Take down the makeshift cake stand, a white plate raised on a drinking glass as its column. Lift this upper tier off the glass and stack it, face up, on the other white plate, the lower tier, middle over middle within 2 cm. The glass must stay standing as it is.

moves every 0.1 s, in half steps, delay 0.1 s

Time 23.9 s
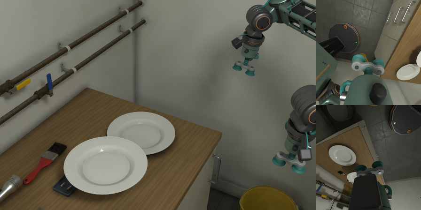C535 R577669542489599498582508443040e625611486 L585670429499600507411496546040e655615388

hold
R489506493500490500500e501500497
R472516480503476501500e496502495
R445530462504458501500
R421544447509440501500
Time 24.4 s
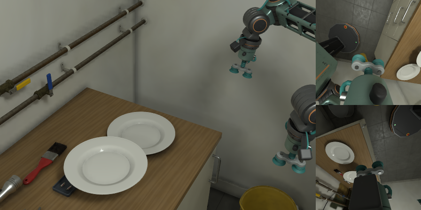C535 R573671539489599498588509453040e625611485 L585670429499600507411496546040e655614388

R405552439509428501500e454528482
R401556434509422501500
R401554434508422504500
R403556434508422504500e446542489
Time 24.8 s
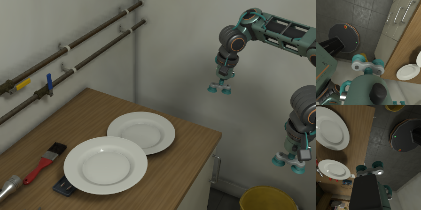C535 R553682526489599499599511504040e615617482 L585670429499600507411496546040e655614388

R401556434510422503500e448542497
R400556435510422503500e442548499
R401554434508424504500e437558502
R401554434507422502500
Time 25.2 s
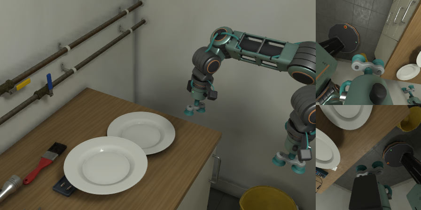C535 R533694513489599499582510557040e603627480 L585670429499600507411496546040e655614388

R401556434510422503500
R400558437510422503500
R402558436507424502500e438584547
R402562436507424502500e433604565
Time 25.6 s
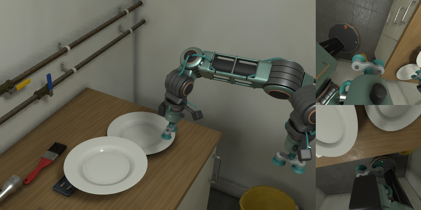C535 R512706499489599500538504592040e590642484 L585670428499600507411496546040e655615388

R416554446508434504500
R436542463506450504500
R461522478503472503500
R484506491501488502500
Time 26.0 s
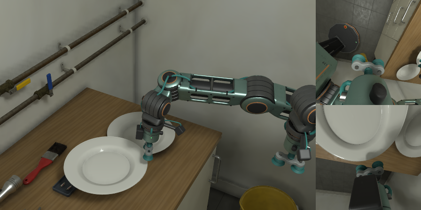C535 R496716488488599500497500600040e578663496 L585670429499600507411496546040e655614388

hold
hold
R498502501
R494514502
